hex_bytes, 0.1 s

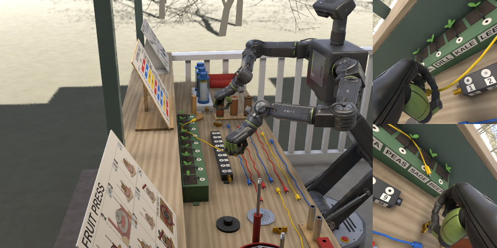R 170 763 1935, -2 99 15, -100 -3 9, 0, tips 17 40 106, 20 52 108, 6 44 68, -10 41 60, -21 40 54. L 182 763 1421, -1 99 -12, 97 4 25, 0, tips 18 -39 107, 20 -51 108, 6 -45 63, -10 -43 55, -22 -42 51. Base. Camera 886, -1 40 92, 100 2 0

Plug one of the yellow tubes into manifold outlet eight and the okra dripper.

800800800800800800FFF800800800800800800800800800800800800800800800800800800800800800FFF8037F37F280980D7F1800800800800800800800800800800800800
